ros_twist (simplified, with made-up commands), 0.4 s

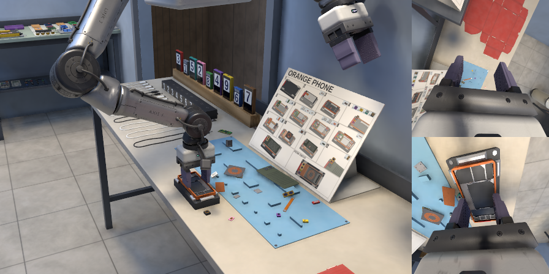R 240 -222 45, 1 0 -100, -25 -97 0, 48. L 624 -116 442, 56 0 -83, -1 -100 -1, 63. Base. Camera 1060 -900 645, -69 60 -41, 66 75 0

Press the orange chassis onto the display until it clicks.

right_twist: {linear: {x: -0.001, y: -0.002, z: -0.030}, angular: {x: 0.00, y: 0.00, z: 0.00}}
right_gripper: {position: 0.048}
left_twist: {linear: {x: 0.000, y: 0.000, z: 0.000}, angular: {x: 0.00, y: 0.00, z: 0.00}}
left_gripper: {position: 0.063}
cmd_vel: {linear: {x: 0.000, y: 0.000}, angular: {z: 0.000}}
